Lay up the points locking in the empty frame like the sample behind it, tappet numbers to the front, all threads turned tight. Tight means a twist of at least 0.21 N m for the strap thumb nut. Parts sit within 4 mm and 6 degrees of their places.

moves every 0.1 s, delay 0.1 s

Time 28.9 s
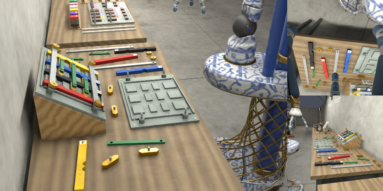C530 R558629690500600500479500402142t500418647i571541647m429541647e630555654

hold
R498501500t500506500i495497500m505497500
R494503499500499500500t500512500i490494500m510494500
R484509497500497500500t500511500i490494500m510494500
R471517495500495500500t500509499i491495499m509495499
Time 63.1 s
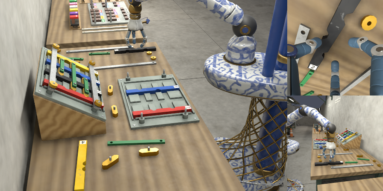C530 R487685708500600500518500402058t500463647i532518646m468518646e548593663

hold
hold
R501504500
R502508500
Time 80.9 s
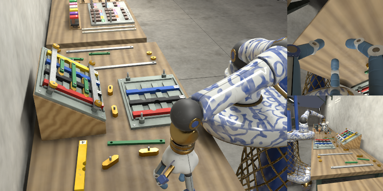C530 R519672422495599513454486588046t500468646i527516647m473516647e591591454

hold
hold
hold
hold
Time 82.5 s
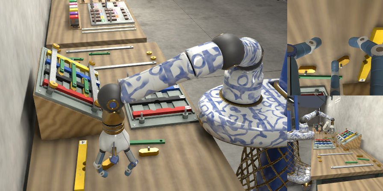C530 R473680450499600505408497539058t500463646i532519647m468519647e553593463

R448507531497478500500
R448507532497478500500
R452507529497479500500
R459506525498482500500
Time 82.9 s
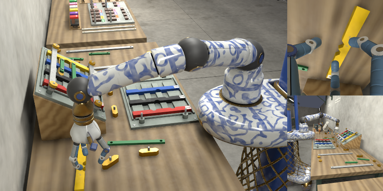C530 R449684465500600501400500503058t500463646i532519647m468519647e527603480

R473504517498488500500
R486502509499494500500
R495500502499498501500
R499500500
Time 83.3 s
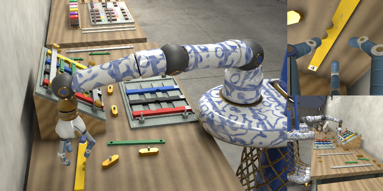C530 R441685470500600500400500491058t500463646i532519647m468519647e519609488

hold
hold
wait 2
R500500499
hold
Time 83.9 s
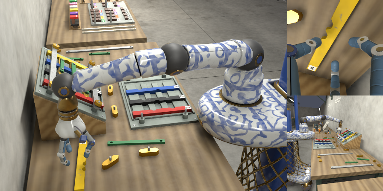C530 R441685470500600500400500491058t500463646i532519647m468519647e520609487

hold
hold
R501503500
R501508500500499500500
R501510500
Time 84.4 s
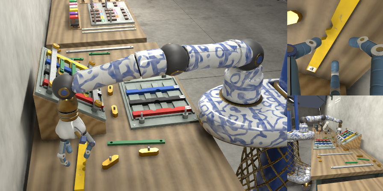C530 R441686469500600500400500491058t500463646i532519647m468519647e520609487

R501510500
R501511500
R500512500
R500511500
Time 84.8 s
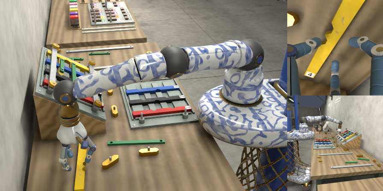C530 R442691469500600500400500490058t500463646i532519647m468519647e520611487

R500509500
R500505500
hold
hold
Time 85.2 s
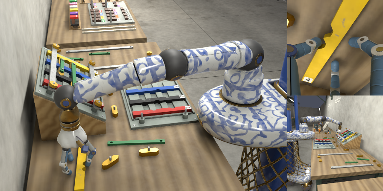C530 R442694469500600500400500490058t500463646i532519647m468519647e519613487

Rt500505500i495497500m505497500
hold
Rt500505500m505497500
Rt500505500i495497500m505497500
Rt500502500m505497500
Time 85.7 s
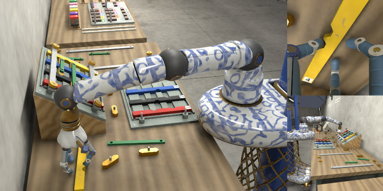C530 R442694469500600500400500490046t500468647i527516647m474515647e519613487

Rt500499500i495497500m505497500
R500500500i495497500m505497500
Ri495497500m505497500
Ri495497500m505497500
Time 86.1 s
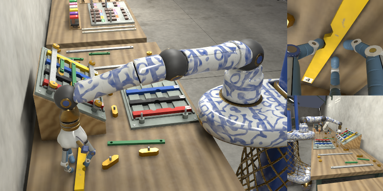C530 R442694469500600500400500490038t500467647i521512647m480512647e519613487

Ri495497500m505497500
Ri495497500m505497500
Ri495497500m505497500
Ri495497500m505497500
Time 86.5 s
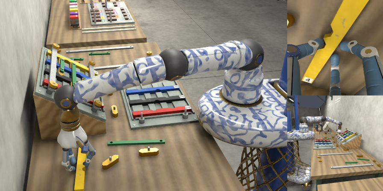C530 R442694469500600500400500490029t500467647i515509647m486508647e519613487

Ri495497500m505497500
Ri495497500m506497500
Ri495497499m506497499
Ri495497499m506497499
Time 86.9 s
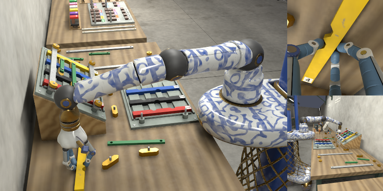C530 R442694469500600500400500490020t500467647i510506647m492505647e519613487

Ri495497500m505497499
hold
Rt500505499i494497497m506496497
Rt500514496i484491489m517490489
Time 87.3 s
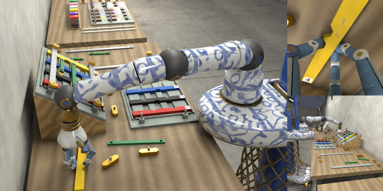C530 R442694469500600500400500490015t500468647i507503647m494503647e519613487

Rt500518494i479489484m522488484
Rt500519493i477488482m524487481
Rt500520492i475487480m526486478
Rt500522490i473485476m529484474
Rt500524488i471484473m531483471
hold
R500498501
R500497501
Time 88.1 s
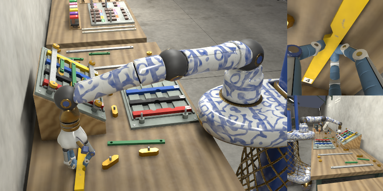C530 R442695469500600500400500491009t500473645i505502646m495502646e519613486

R500493500
R500488500
R502480501e504491496
R506474503
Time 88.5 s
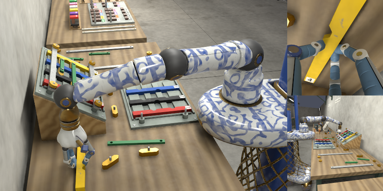C530 R441693469500600500400500490009t500473645i505502646m496502646e520612487

R512467507500502499500
R519466513501505499500
R527467519501508500500
R535469524501510500500
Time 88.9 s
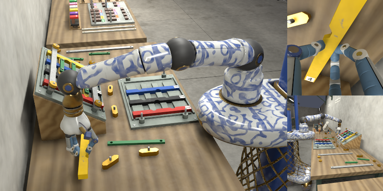C530 R447680473499600500400499496009t500473645i505502646m496502646e529596481

R539472528501511499500
R538476531501511499500
R536482531500511499500e527470499
R535488532500512499500e523477500
